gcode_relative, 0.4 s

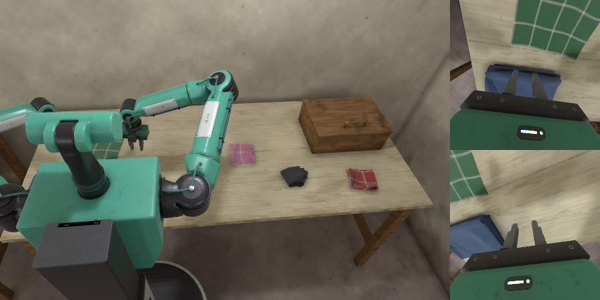R 496 -14 183, 1 6 -100, -14 -99 -6, 30. L 562 321 155, 0 -1 -100, -2 -100 1, 30. Base. Camera -442 -264 1169, 67 -10 -74, -11 -99 3

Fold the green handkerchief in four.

T1 G91 G1 X27.9 Y51.3 Z-23.9 A-0.9 B0.3 C1.1 S30.0
T2 G91 G1 X12.3 Y16.7 Z-16.6 A-0.1 B0.1 C-0.3 S30.1
